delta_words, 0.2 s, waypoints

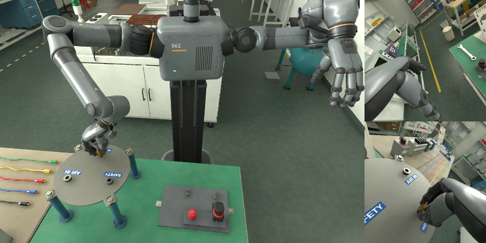R -324 616 543, 0 100 0, -100 0 -5, 14, tips 17 30 123, 25 60 124, 6 61 125, -13 40 60. L 399 331 512, 0 100 0, -5 0 100, 96, tips 17 13 122, 29 -106 123, 6 -107 125, -18 -107 121. Base. Camera 802, -1 65 76, 100 1 0

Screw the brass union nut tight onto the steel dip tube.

R left 1 up 1 away 1 cw 27 close 13t503527489i499488495m500485493r500501498 L left 1 up 1 away 1 B500500500
